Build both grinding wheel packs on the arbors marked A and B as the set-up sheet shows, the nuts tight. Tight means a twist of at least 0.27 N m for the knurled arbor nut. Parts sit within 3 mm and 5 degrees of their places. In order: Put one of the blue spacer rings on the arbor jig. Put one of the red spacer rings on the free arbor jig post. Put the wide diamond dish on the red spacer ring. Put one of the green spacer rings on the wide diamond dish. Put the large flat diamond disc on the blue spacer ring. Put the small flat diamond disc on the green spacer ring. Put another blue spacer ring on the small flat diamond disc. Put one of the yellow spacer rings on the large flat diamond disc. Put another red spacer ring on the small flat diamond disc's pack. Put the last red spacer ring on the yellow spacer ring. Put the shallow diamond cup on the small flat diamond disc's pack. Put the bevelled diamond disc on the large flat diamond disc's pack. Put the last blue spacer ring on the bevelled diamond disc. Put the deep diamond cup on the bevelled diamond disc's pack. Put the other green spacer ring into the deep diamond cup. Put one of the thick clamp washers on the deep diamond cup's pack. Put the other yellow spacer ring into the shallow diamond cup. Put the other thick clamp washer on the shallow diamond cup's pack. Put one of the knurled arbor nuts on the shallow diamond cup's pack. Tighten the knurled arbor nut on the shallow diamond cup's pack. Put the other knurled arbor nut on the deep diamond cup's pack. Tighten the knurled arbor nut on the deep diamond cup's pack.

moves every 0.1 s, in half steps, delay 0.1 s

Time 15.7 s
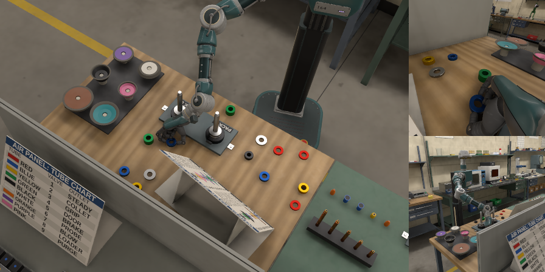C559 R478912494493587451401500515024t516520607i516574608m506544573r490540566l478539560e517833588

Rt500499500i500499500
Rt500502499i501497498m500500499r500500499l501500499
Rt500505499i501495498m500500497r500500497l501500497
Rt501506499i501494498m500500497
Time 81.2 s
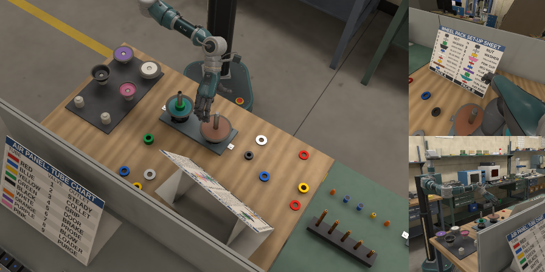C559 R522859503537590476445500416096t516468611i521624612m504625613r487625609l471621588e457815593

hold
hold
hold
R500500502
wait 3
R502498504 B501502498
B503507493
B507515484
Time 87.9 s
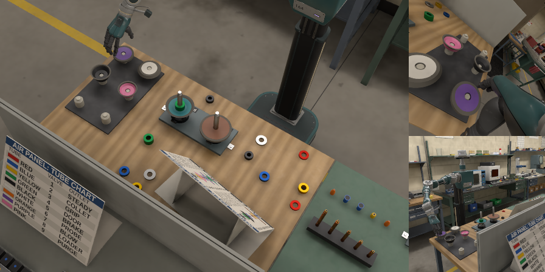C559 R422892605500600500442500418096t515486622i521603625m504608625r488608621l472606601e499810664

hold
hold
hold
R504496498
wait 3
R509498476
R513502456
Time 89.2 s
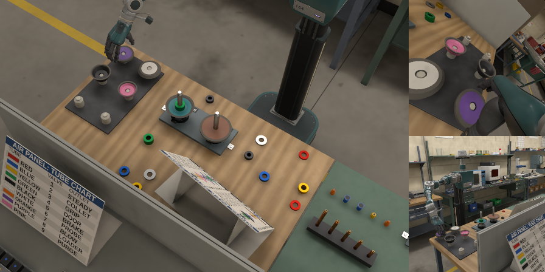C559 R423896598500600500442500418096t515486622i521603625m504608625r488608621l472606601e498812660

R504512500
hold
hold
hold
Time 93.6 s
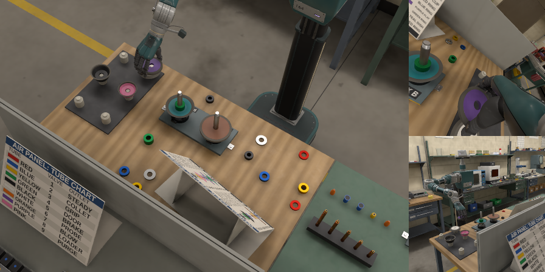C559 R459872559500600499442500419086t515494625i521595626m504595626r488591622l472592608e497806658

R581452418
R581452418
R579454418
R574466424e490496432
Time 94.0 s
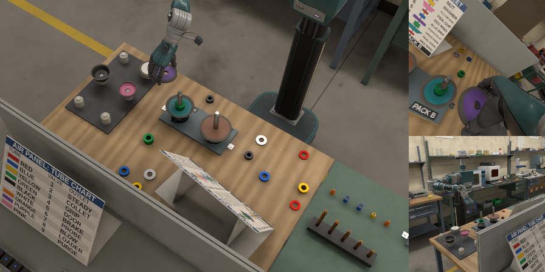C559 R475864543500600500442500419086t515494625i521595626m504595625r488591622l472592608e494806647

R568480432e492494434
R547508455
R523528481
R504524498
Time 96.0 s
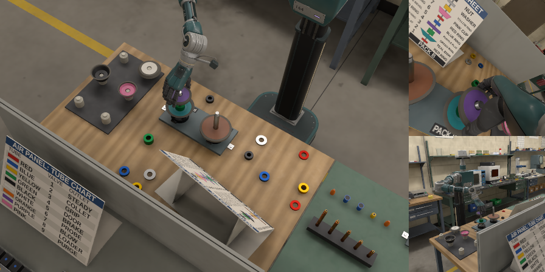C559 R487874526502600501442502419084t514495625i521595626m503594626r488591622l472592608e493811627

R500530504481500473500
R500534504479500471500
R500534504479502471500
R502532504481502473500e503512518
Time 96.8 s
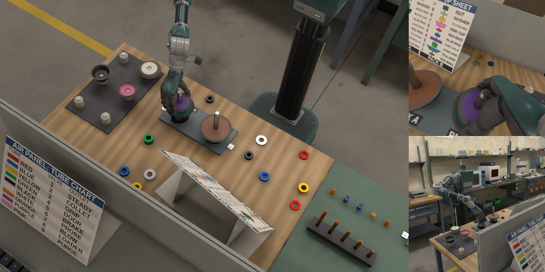C559 R487886525531593480442502419083t515495625i521595627m504592625r488589622l472592608e494817635

R504506502
hold
Rm501493500r500501500
hold
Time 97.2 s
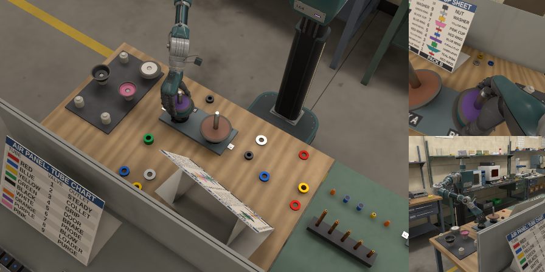C559 R487886526531593479442501419083t515495625i521595627m504591625r488588622l472592608e494818635

hold
R502498500500500500500
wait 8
Rt500506501i499497500m501497500
Rt499500500i500499500m500499500r500499500
Rt500499500i500501500m500501500r500501500l500501500
Rt500499500i500502500m500502500r500502500
Rt500499500m500503500r500504500l500502499
Rt500499500i500503500m500503500r500505500l500503499
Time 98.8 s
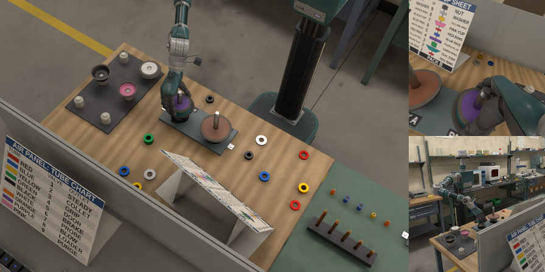C559 R487886525531593479442501419087t516492624i521596627m504593626r488588622l472594608e494818635

Rt500493497i500509497m500513500r500511500l500508496
Rt500492496i500509496m500517498r499522499l500510495
R504500500t500495498i500506498m500511499r498523497l500510495
Rt499500500m500502499r499513497
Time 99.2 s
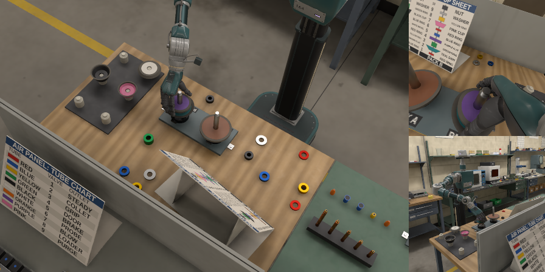C559 R487886526531593479442501419096t516486622i521604624m504605626r489600622l473598605e494817635

Rt501502501r499500500l499505497
Rr500495501
R504488502t501501501
R504470502
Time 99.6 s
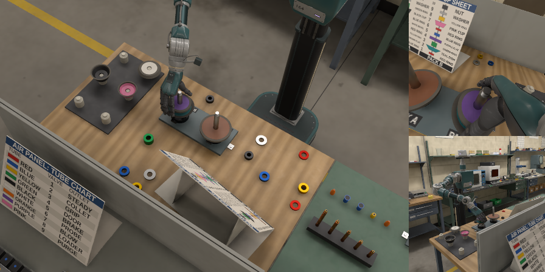C559 R487886525531593479442501419096t516486622i521606624m504608625r487610620l472604602e494818635

R504444500t499500500
R504422502
R504406500
R504406502
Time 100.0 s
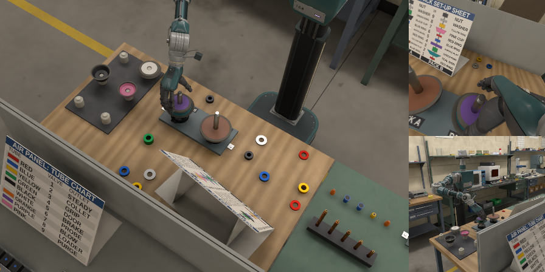C559 R487877526531593479442501419096t516487623i521606624m504607625r487608621l472603603e493814637

R504422500
R504448500
R504472500
hold
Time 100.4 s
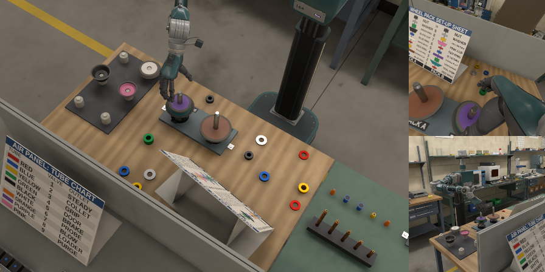C559 R487862526531593479442501419096t516487623i521606624m504607625r487608621l472604603e493810638

R504496500
hold
hold
B500502500
B500509500
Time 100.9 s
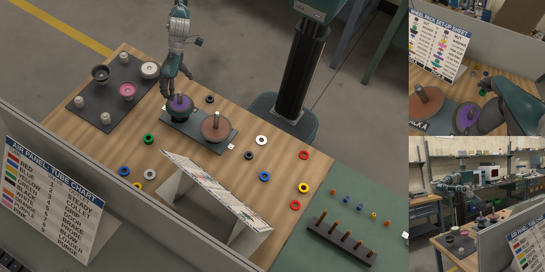C559 R487860526531593479442501419096t516487623i521606624m504607625r487608621l472604602e493810638

B500519500
B500529501
B500539501
B500548501
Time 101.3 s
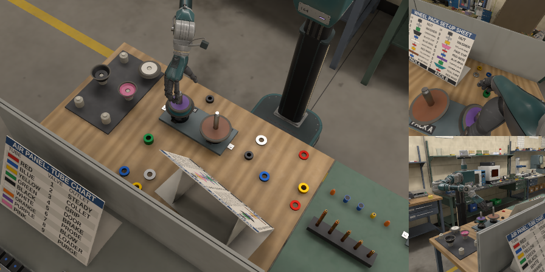C559 R494860521531593479442501419096t516487623i521606624m504607625r487608621l472604602e498810635

B500556500
B500562501
B500568501
B500572501
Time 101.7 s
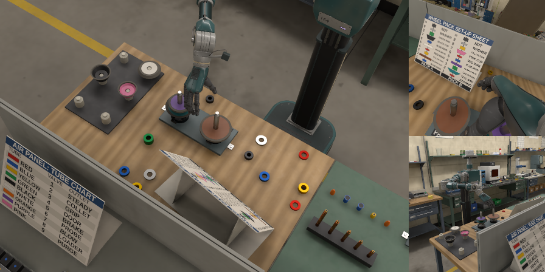C559 R513860508531593479442501419096t516487623i521606624m504607625r487608621l472604602e515810622

B500574501
B499575501
B499574501
B500573501
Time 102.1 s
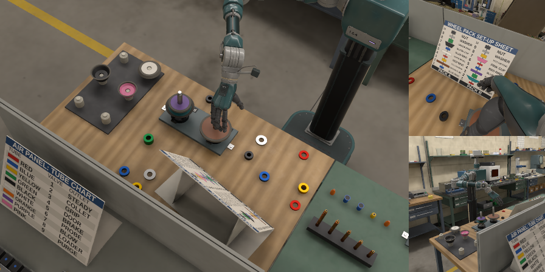C559 R538860491531593480442501418096t516487623i521606624m504607625r487608621l472604602e539810606

R502498502 B500569501
B500565501
B500558501
B500551501
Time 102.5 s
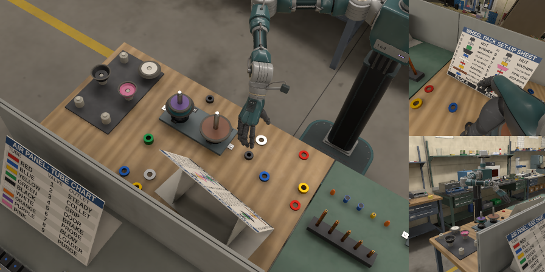C559 R561860475531593480442501418096t516487623i521606624m504607625r487608621l472604602e563810590

B500543501
B500534500
B500524500
B500513500
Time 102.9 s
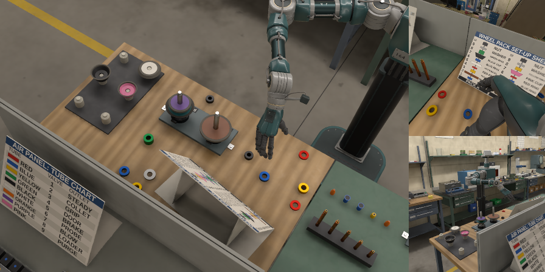C559 R574860465531593480443501418096t516487623i521606624m504607625r487608621l472604602e578810579

hold
hold
hold
hold
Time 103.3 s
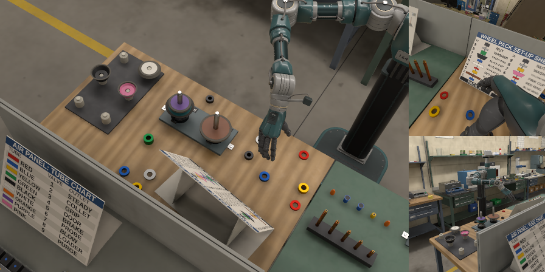C559 R575861465531593480442501418096t516487623i521606624m504607625r487608621l472604602e581810578

hold
hold
hold
hold
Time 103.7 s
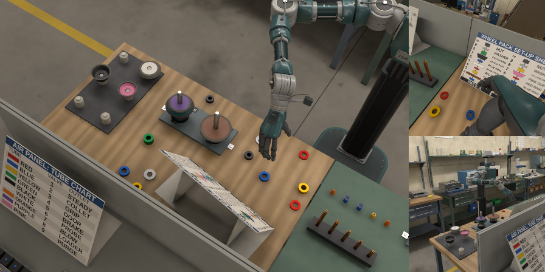C559 R576860464531593480443501418096t516487623i521606624m504607625r487608621l472604602e580810577

R494510498498500498500
R486524494494498494500
R474550489490496490500
R466572485488496488500
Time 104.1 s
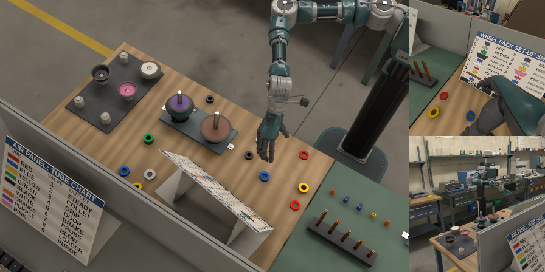C559 R574864463534591478443501418096t516487623i521606624m504607625r487608621l472604602e581811577

R466590487490498488500
R474596489492498490500
R488598494
R498598498
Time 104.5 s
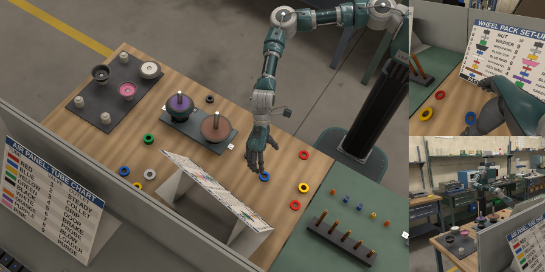C559 R567881461542587473445501416096t516487623i521606624m504607625r487608621l472604602e582819573

R504594500e513544478
R504586502e513540478
R504564500
R504544502
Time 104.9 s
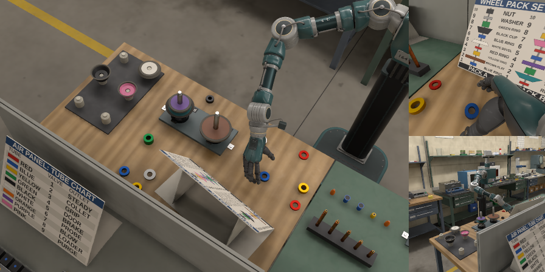C559 R567900461542587473445500416096t516487623i521606624m504607625r487608621l472604602e584828568

R504520500
hold
R504496500498500500500
R504498500
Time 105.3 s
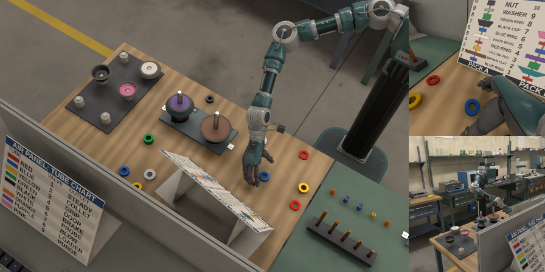C559 R567904461542587473445500417096t516487623i521606624m504607625r487608621l472604602e585832567

hold
hold
Ri499500500m500499500
Ri498500500m500485500r500491502l500499500
Ri496500500m501453486r500460497l501480507
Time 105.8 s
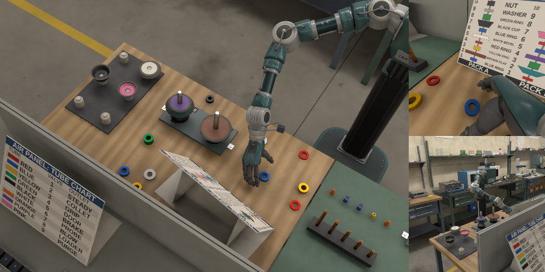C559 R567904461542586472445500417096t516487623i521606624m504607625r487608621l472604602e585832567

Rt499501500i495499500m502441462r502436471l505449498
Rm502457454r503446450l507439469
Rm502483465r502474451l504459452
Rl502488460
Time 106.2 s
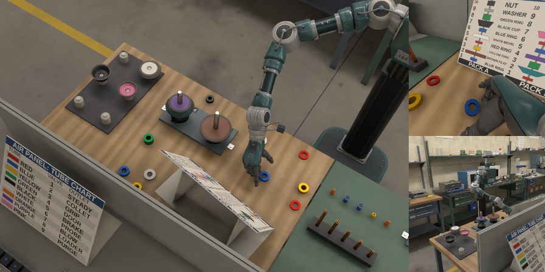C559 R567904461542586472445500417072t515488623i516606624m506545584r490541583l478541589e585832567

Rm500499495l500500485
Rl500501495
Rl500501497
hold
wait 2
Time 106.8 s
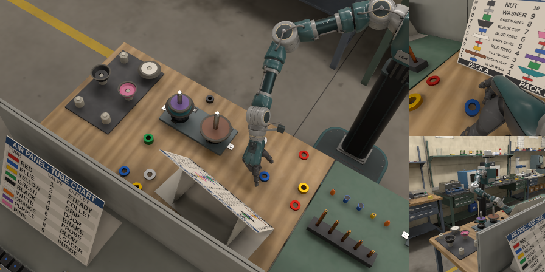C559 R567904461542586472445500417071t515488623i516606624m506544575r490540567l478539560e585832567

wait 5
R510512492t501506502i500499501
R516526487t500513502i499493502
R516534487t500515500i499488502
R510530494t500513496i500488501
R506524498t500511490
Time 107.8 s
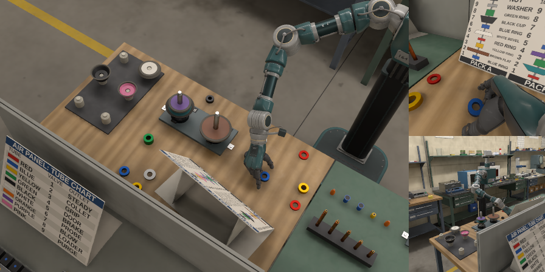C559 R569908458542586472445500416056t515499624i515597626m506544575r490540567l478539560e587835564

R506530502t499514485i500497498
Rt499508489i499491491
Rt500504493i498488486
Rt500502498i498485491r500500499
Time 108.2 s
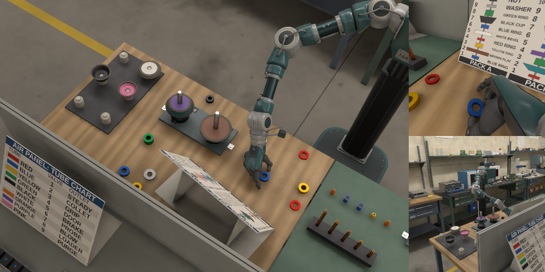C559 R569910458540586469444497417040t516513610i517594624m506544575r490540567l478539560e588837563

Rt501506498i499486499m500500498r500501498l501500499
R508510508506500498500t499500499i499494494m501500500r501500500l501500500
Rt500499499i500494492
Rt500497500i500495491m500500501r500500501
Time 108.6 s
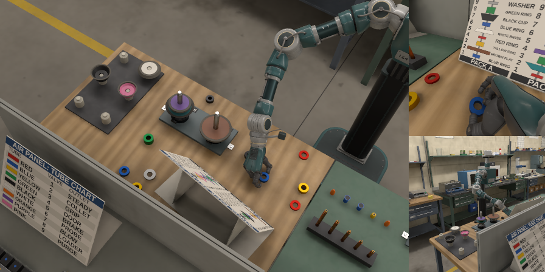C559 R569911457541586470445498417030t516517608i516582614m506544574r490540565l479539559e588837563

R504504504i500500498
Ri500502502
Rt500505499i500496502
Rt500505499
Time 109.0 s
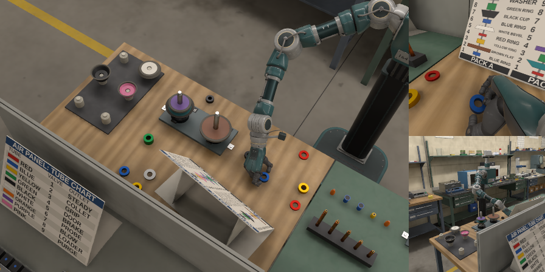C559 R569912458541587472445500417031t516515607i516578607m506543574r490540566l479539560e588837563

hold
Rt501504500i501495500
Ri501495500
Rt500503500i500500499
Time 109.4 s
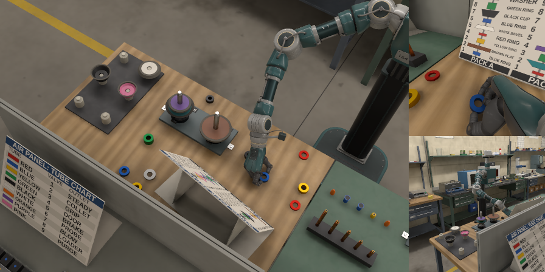C559 R569912458542587472445500417023t516520607i516573608m506543573r490540566l479539560e588837562

Rt499499499i500499499
Rt500502499i501496498m500500499r500500498l500500499
Rt500504499i501492498m500500497r500500497l500500497
Rt501506499m500500497
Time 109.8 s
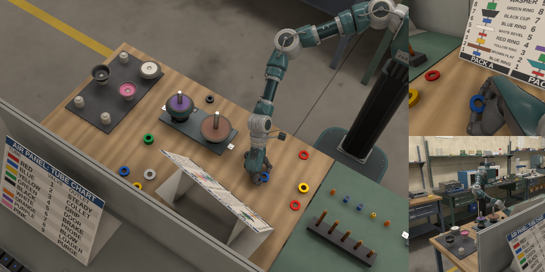C559 R569912458542587472445500417022t516521606i517572607m506543573r490540566l479539559e588837562

R502490508t501507498i501492498m500500497r500500497l501500497
R498470516500504500500m500500497r500500497
R489454538500512500500t500506498i501494498m500500497l501501498
R480452569500520500500t500503499i501496499m500500497r500500497l500500498e476440569
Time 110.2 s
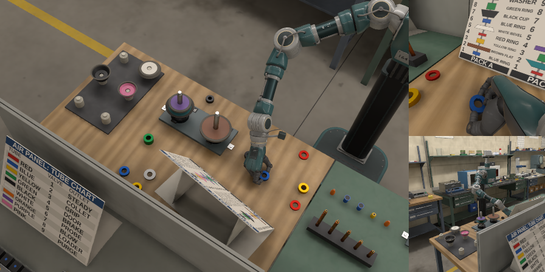C559 R569911459542587472444500417020t517521606i517570607m506544569r490540562l479539556e587836564

R473456597500526500500m500500497l500500498e481436591
R471456609500528500500m500501498r500501498l500501498e489438598
R473458609500528500500t500504499i501494499m500501498r500501498
R473458607500530500500i501494498l500501498
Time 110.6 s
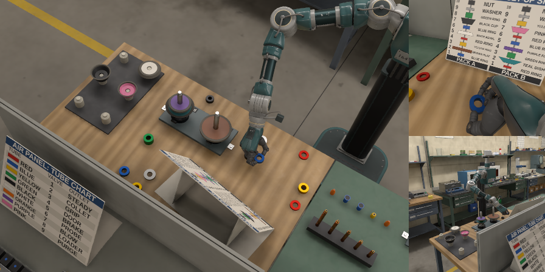C559 R563902476536587466431500427021t517522607i517571608m506544565r490540559l479540553e583823581

R473458605500530500500t500505498i501493497m500501498r500501498
R469456603500530500500t500503499i500495499l500501499
R461454599500530500500i500496499m500500501r499502499
R453454595500532500500r499501500l500500501
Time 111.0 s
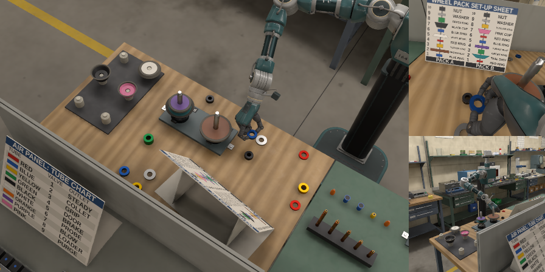C559 R556893497528587459418500443021t517522607i517571608m506545563r490541557l478541551e586814600

R441452584500534500500t500502499r500500501
R432452576500534498500m500499501
R422448562500534500500r500500501l501499501
R414448551500536500500m500500501
